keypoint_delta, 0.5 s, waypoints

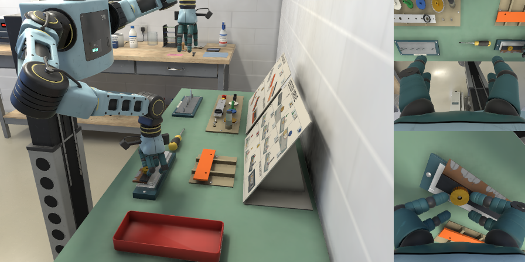R -132 534 863, 0 100 0, -39 0 92, 31, tips 19 -23 109, 19 23 109, -19 23 109, -19 -23 109. L -34 222 1274, 0 100 0, -18 0 -98, 112, tips 19 66 131, 19 -66 131, -19 -66 131, -19 66 131. Base. Camera 577, 0 41 91, 100 0 0

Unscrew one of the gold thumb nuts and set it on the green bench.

R501500489473500505529500496t500503499i500499500m500492500r500508500 L500500500 B500500500
